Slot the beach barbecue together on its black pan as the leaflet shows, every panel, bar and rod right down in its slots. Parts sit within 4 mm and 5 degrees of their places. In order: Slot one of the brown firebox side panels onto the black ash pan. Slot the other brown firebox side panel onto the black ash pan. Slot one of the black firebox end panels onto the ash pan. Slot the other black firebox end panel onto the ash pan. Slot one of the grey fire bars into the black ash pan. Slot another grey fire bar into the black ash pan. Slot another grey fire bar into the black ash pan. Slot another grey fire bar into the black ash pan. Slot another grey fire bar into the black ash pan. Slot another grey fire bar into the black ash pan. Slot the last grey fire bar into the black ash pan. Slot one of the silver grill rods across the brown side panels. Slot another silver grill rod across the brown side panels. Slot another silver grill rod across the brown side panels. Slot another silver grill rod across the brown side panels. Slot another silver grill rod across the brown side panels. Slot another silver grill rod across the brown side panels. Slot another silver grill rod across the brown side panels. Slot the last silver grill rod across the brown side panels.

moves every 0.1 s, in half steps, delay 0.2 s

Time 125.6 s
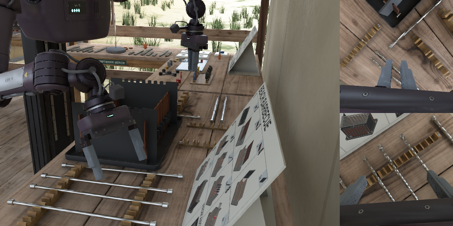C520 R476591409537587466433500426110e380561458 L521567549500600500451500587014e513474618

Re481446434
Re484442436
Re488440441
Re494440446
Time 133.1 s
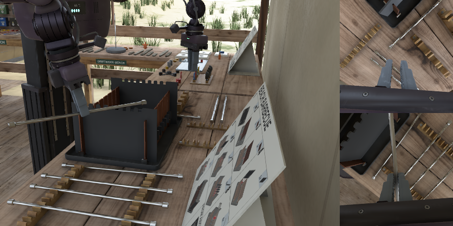C520 R449569438519597513558499418007e362501420 L521567549500600500451499587014e513474618

R502482609500464500500e559472486
R502486609501464501500e571468488
R502486609501466499500e578462493 Le501496493
R499488609501466499500e585458497
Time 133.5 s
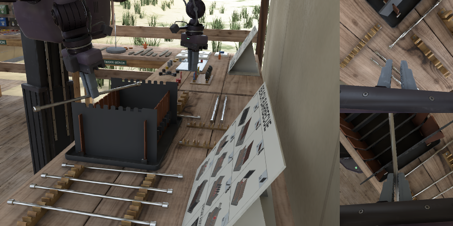C520 R449566463515597518578500437007e372496417 L521567549500600500451499587014e513474618

R498492607500464500500e600468504 Le500502500
R500496607500464500500e613482517
R500506605501466501500
R499514595503470500500
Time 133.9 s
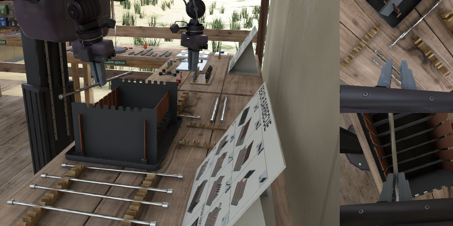C520 R450564486510597521592499460007e392488417 L521567549500600500451500587014e513473618

R499526566501478499500
R499530535501488499500
R496518513
R496504501
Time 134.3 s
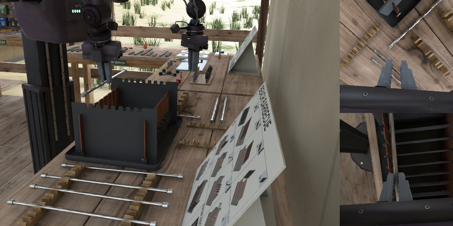C520 R450569504505597523598500479007e414489423 L521567549499600500451500587014e513474618

hold
hold
hold
hold
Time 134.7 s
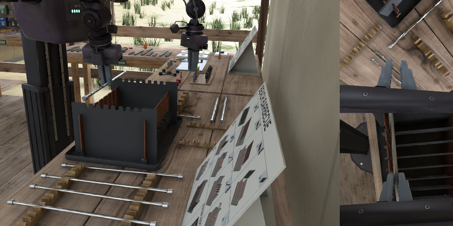C520 R450570505505597523598500480007e416491423 L521567549500600500451500587014e513474618

R497498497
hold
R497500497
hold
hold
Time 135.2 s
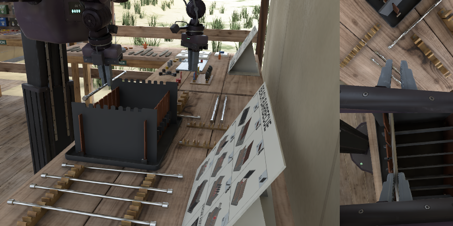C520 R450570505505597523598500480007e416491423 L521567549499600500451500587014e513474618

hold
R496508499
R496518496499498501500
R497520497
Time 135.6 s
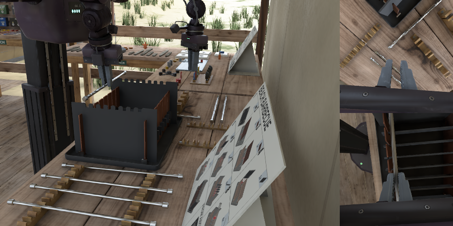C520 R450571504505597523598500480007e416491423 L521567549499600500451500587014e513474618

R499516499
R497516500
R497514500
R497508500
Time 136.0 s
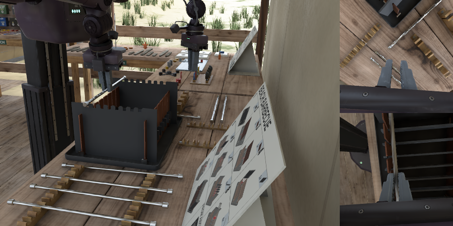C520 R450575504504597523598501481007e416494423 L521567549499600500451500587014e513474618

hold
R496500499499500499500
R497500500
hold
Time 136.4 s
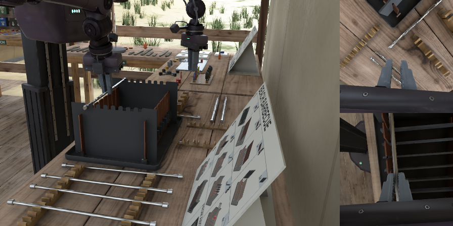C520 R450577504504597523598500481007e416495423 L521567549500600500451500587014e513474618

R497500500499500501510
R497500500500500500505
hold
hold
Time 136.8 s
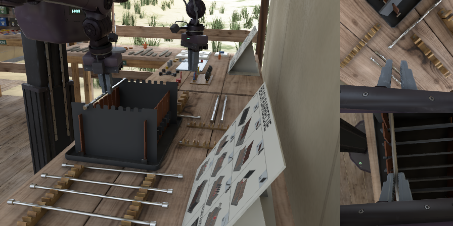C520 R450577504504597523598500480007e416495423 L521567549499600500451500587014e513474618

R499496499500500500506
R497476497
R497456492500504500500
R498454462500516500500e453466482
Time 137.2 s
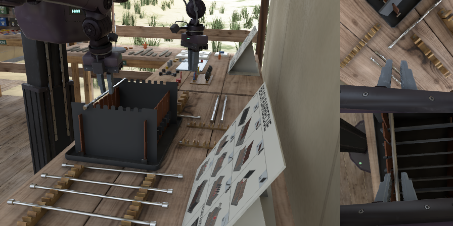C520 R450576504504597523598500480017e416495423 L521567549499600500451500587014e513474618

R501462425500532500500
R500478401500540500500
R500494393500542500500
R504502391500544500500
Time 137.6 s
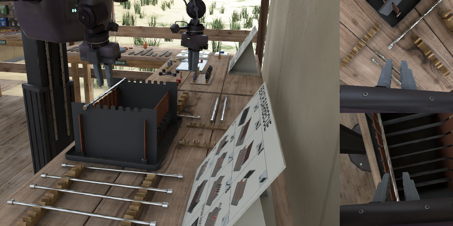C520 R451567493508597522593500464023e405489419 L521567549499600500451500587014e513474618

R502508393500544500500
R502512393500544500500
R504512394497544500500
R502514395497544500500
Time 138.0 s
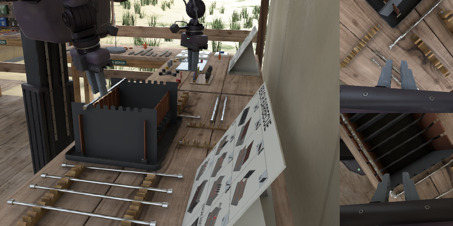C520 R451568468515597519576501435023e382491416 L521567549499600500451500587014e513474618

R501516394500544500500
R502516393500544500500e466498506
R502514393499544499500
R502514393499544499500
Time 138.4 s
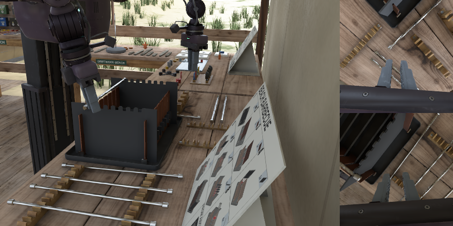C520 R452571444520597512550501413023e369493418 L521567549500600500451500587014e513474618

R501516394500544500500
R501516394499544501500
R502516395497544500500
R502516401499542499500
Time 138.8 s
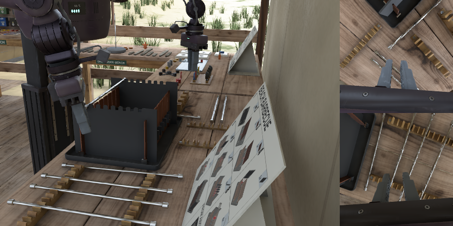C520 R453575420523597505518501402023e365493419 L521567549500600500451500587014e513474618

R500516407499540499500
R500516426499530499500
R501512453500520500500
R500506477499510501500
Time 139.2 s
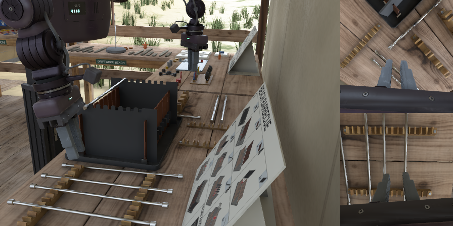C520 R454579398524597497487500401023e367495418 L521567549500600500451500587014e513474618

R500500494497504500500
hold
hold
hold
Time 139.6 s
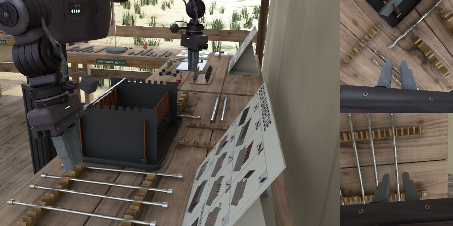C520 R454581393523597495480500402023e369495418 L521567549500600500451500587014e513474618

hold
hold
R499498504
hold
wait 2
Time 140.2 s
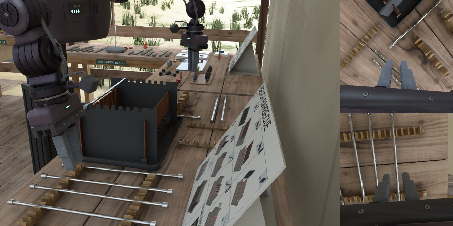C520 R454581393523597495480500402023e369495418 L521567549500600500451500587014e513474618

R499518501e511498497
R500540503
R500562503
R499578501
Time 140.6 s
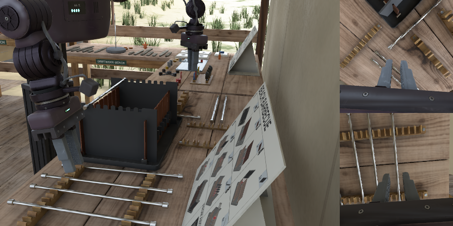C520 R454584393523597495480500402023e369495418 L521567549500600500451500587014e513474618

R499582501
R497580503501500499500
R497568503
R499550501499500499478
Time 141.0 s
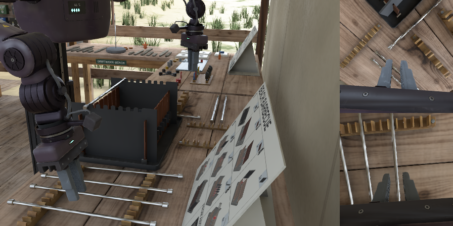C520 R454601394523597495480500402023e373500417 L521567549500600500451500587014e513474618

R500526503
R497510503
hold
R499498501
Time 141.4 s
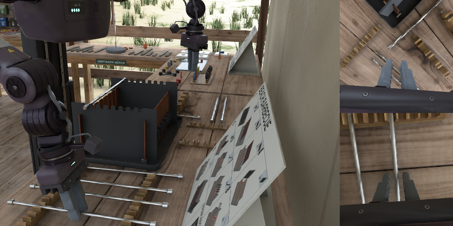C520 R454611394524597495480500402022e376504417 L521567549500600500451500587014e513474618

hold
hold
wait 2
R499476501
R500450503e494478497
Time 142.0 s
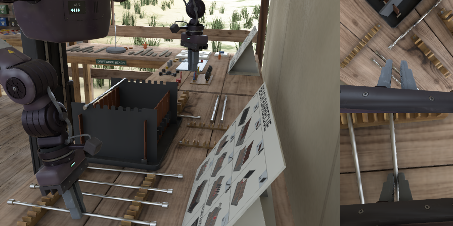C520 R454611394524597495480500402007e376505417 L521567549500600500451500587014e513474618

R500428506
R499414513500496500500
R499406524500490500500
R500406540501484501500
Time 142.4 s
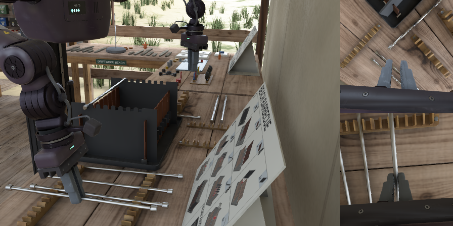C520 R454599394524597495480500402007e374500417 L521567549500600500451499587014e513474618

R502412558501478501500
R502424572500472500500
R502438583500466500500
R502450595500462500500
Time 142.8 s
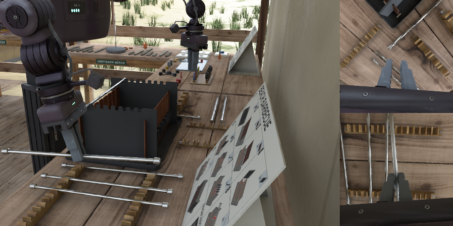C520 R454580404524597499495500400007e368495418 L521567549500600500451499587014e513474618

R503464602501460499500e507486499 Le501496496
R503474605503458500500
R502484606501456501500
R500490607500456500500
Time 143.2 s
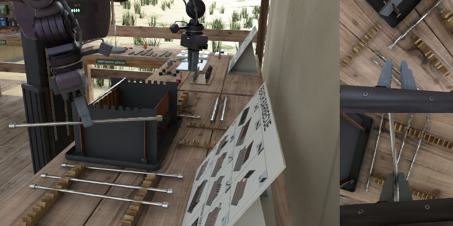C520 R455570425523597506524500403007e365492419 L521567549500600500451500587014e513474618

R500494607500456500500
R500496607501458499500
R499498606501458499500e549494493
R499500606500456500500e565492494 Le501502499
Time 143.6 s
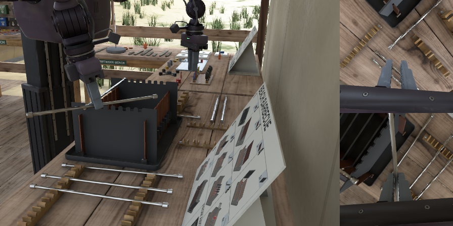C520 R455569448520597513555500416007e371492417 L521567549500600500451500587014e513473618

R500500607500456500500e576494497
R499500606501458501500e581498498
R500496605503458500500e588496508 L499496501499500499500
R500500605501456499500
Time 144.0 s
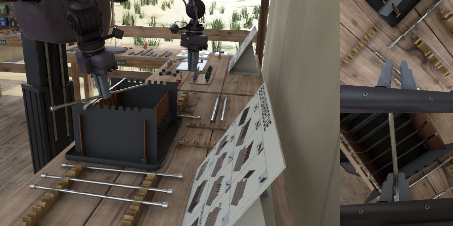C520 R455569472514597519579500439007e384491416 L521567549500600500451499587014e513474618

R498502602500458500500
R498502593500462500500
R497506571501472499500
R497506548501480499500
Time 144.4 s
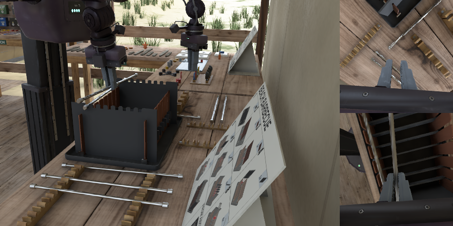C520 R456569495507597523595501468007e406490419 L521567549500600500451500587014e513474618

R497504523
R496500504500498500500
R496498499
hold
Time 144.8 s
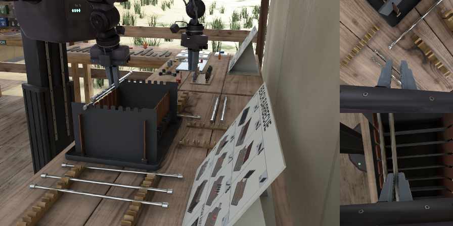C520 R456571504504597524598500480007e417492424 L521567549500600500451500587014e513474618

hold
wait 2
R497498497
hold
hold
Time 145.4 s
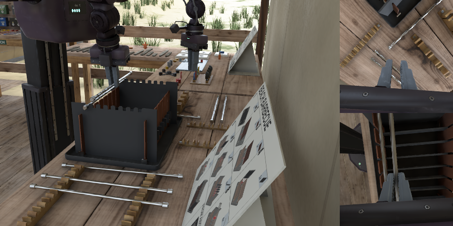C520 R456571504504597524598501480007e418492424 L521567549500600500451500587014e513474618

hold
R496510499
R496520499501498499500
R496520499
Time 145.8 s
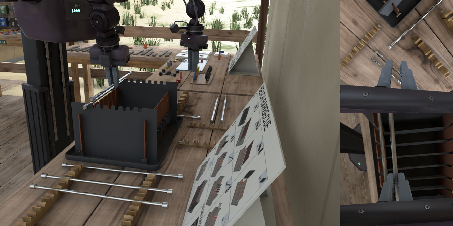C520 R456571503504597524598501480007e417491424 L521567549500600500451500587014e513474618

R496516499
R497516500
R497514500
R497508500
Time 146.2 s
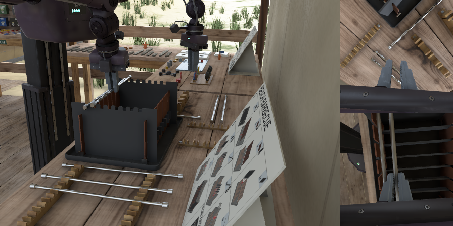C520 R455575503505597524598500481007e417494424 L521567549500600500451500587014e513474618

hold
hold
R497502500500500500510
R497502500500500500505
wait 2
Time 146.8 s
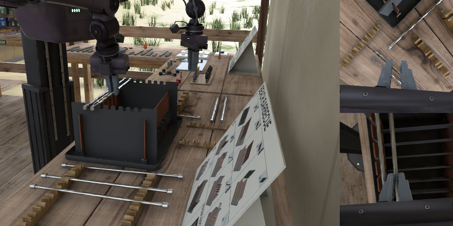C520 R455577503505597524598500481007e417496424 L521567549500600500451500587014e513474618

hold
hold
R497494500500500500510 L497498500
R497476497e497480497
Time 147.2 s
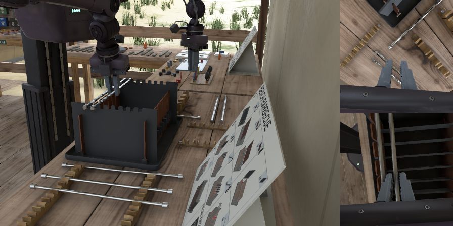C520 R455578503504597524598500481012e417496424 L521567549500600500451500587014e513474618

R497460489500506500500e486472494
R500462455499522499500e452480480
R503476418499540499500e415486466
R501486400500548500500
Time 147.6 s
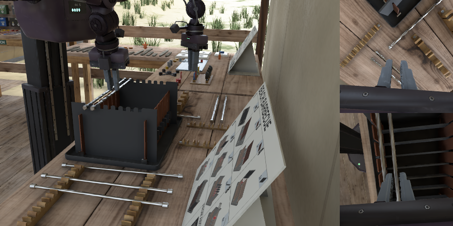C520 R455572501505597524597500476015e416492423 L521567549500600500451500587014e513474618

R501492394500550500500
R504496394500552500500
R505496395500552500500
R504498397500552500500
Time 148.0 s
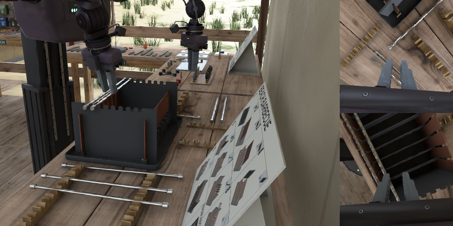C520 R457569479514597520582500443022e395491417 L521567549500600500451500587014e513474618

R504500394500552500500
R502500393500550500500
R502500395497550500500
R504502394497552500500e472494503
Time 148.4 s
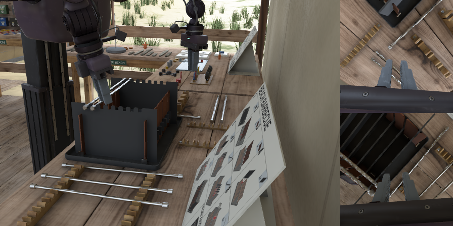C520 R458569455520597514553501415022e378492416 L521567549500600500451500587014e513474618

R502504395500552500500
R502510395500550500500
R501518397499550499500
R501528405497546500500
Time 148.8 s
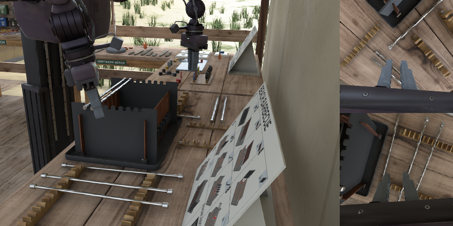C520 R459570431524597505516501401022e371492417 L521567549500600500451500587014e513474618

R501536419499540501500
R500540446500526500500
R500536475499514499500
R499520493
